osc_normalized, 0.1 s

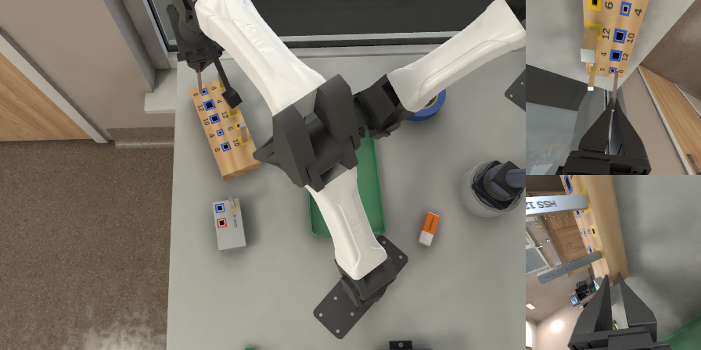R 362 250 35, 35 74 -58, -25 -52 -81, 17. L 542 226 115, 37 -2 -93, 43 89 15, 5. Camera 161 441 812, 21 -20 -96, -72 -69 -1

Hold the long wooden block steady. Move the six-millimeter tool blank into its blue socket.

[0.000, 0.000, 0.000, 0.000, 0.000, 0.000, 0.57, 0.002, 0.000, -0.002, 0.000, 0.000, 0.000, 1.00]
